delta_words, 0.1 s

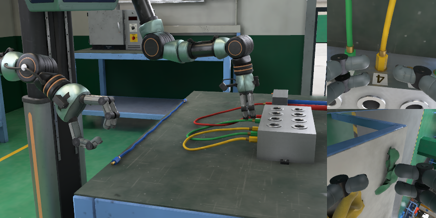R -129 260 809, 71 57 -41, 59 -80 -9, 29, tips 0 -23 129, 12 22 131, -12 23 131. L 277 347 1234, 16 98 -6, 24 2 97, 26, tips 0 22 130, 12 -21 130, -12 -21 130. Base. Camera 1256, -1 24 97, 100 2 0

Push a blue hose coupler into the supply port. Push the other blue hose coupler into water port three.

R right 0 open 1i500500500m500500500 L left 12 up 35 away 20 tipnear 7 ccw 8 tipright 5 open 4t500502500i500498500m500498500 B500500500
